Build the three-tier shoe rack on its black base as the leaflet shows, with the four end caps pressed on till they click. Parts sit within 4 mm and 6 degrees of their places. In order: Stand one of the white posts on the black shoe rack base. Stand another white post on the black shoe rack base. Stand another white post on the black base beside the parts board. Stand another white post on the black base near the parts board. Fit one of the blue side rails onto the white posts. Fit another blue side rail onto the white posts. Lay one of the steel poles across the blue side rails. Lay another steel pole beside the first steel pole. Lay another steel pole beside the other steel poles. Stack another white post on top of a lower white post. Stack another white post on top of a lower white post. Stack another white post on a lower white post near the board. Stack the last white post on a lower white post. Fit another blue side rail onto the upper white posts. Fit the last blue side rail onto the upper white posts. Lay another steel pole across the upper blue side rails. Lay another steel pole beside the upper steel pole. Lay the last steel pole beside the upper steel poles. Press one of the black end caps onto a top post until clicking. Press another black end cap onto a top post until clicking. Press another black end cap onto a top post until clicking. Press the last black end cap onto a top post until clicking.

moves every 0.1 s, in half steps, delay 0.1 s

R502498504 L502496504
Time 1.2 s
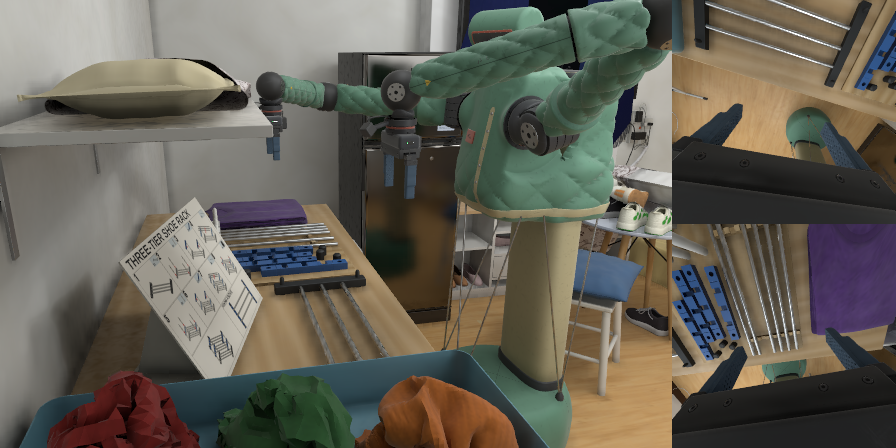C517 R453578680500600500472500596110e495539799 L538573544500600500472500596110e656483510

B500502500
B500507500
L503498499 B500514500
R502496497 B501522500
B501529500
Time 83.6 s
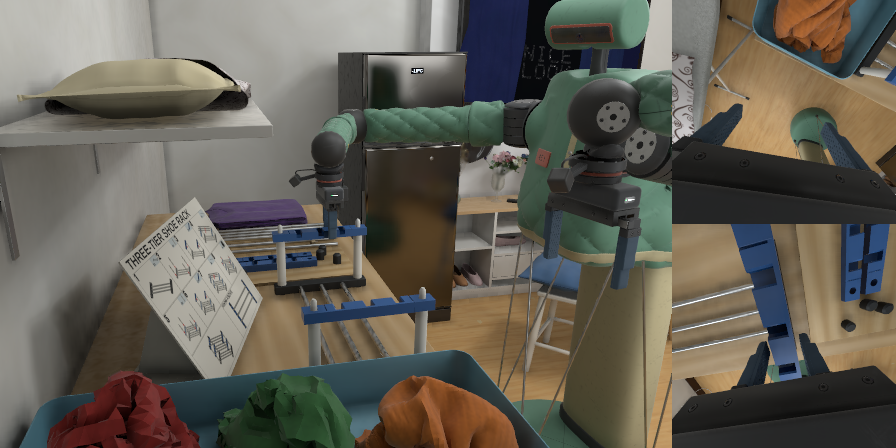C517 R499609576501600500476500597042e518556702 L590573426500600500460500592110e716502414

R501474503
R497462512
R489456524
R474460545
R459470564500502500479
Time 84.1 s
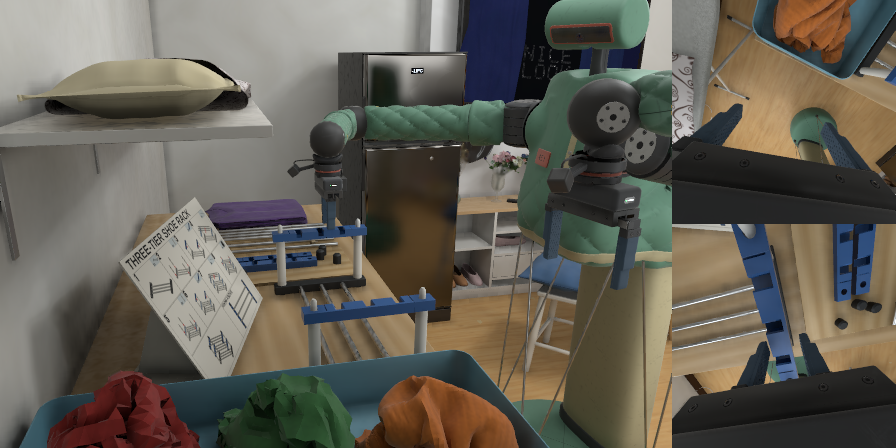C517 R497601579501600500476500597042e519552706 L590573426500600500460500592110e716502414

R449488579e522494549
R443508587e526498554
R441520590
R442526589
R440530587
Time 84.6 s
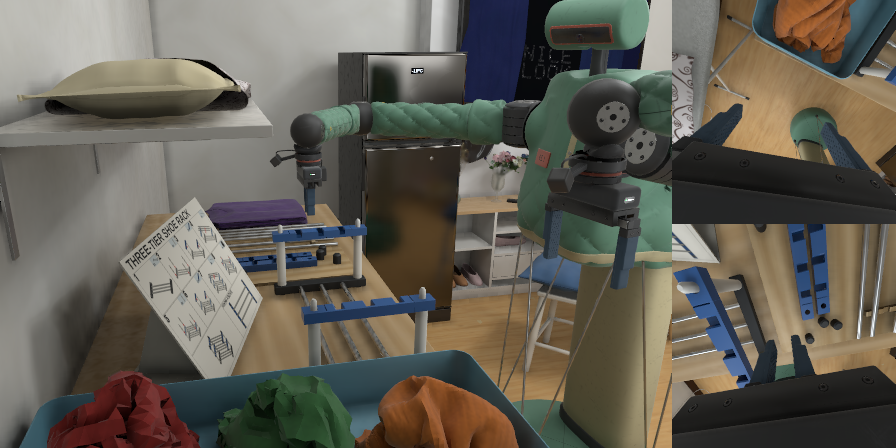C517 R482602601501600500477500597021e528552721 L590573426500600500460500592110e716502414

R442532584499500502500
R440534587
R443534587e520506528
R443536587
R443536587
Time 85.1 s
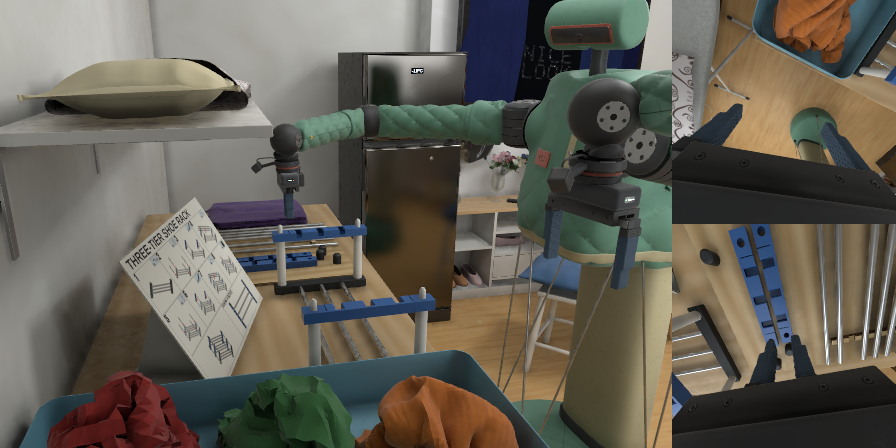C517 R468611622501600499477501597021e534555731 L590573426500600500460500592110e716502414

R442538589502502501500
R441536586
R443536587
R444536585
R448532576
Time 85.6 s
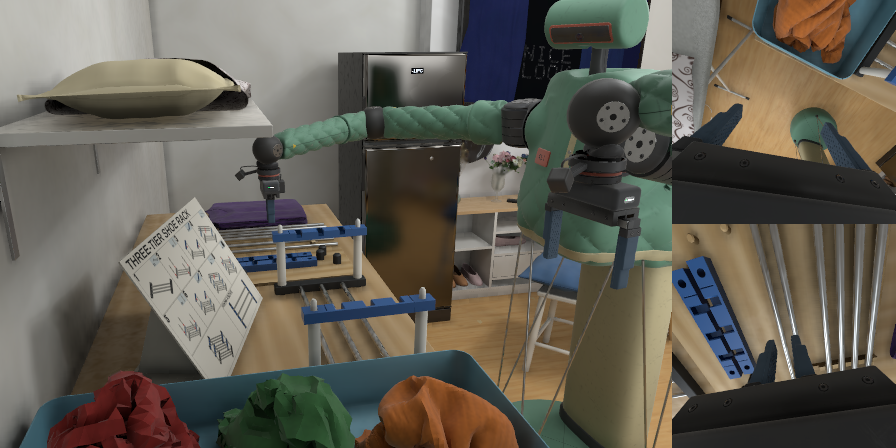C517 R452621645501600500477500597021e539558737 L590573426500600500460500592110e716502413

R458524561
R471516546e498502496
R485508526
R493502514
hold
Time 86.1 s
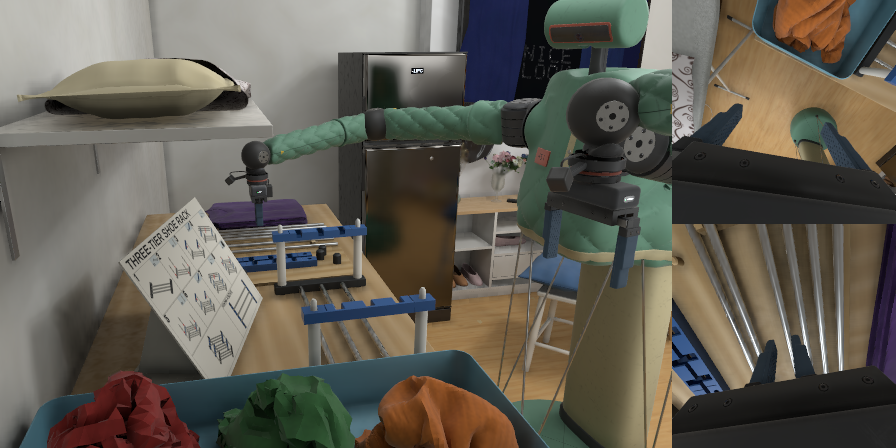C517 R442628660500600500477500597021e540559739 L590572426500600500460500592110e716502413

hold
hold
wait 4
R503508499
R503520499
R503532502
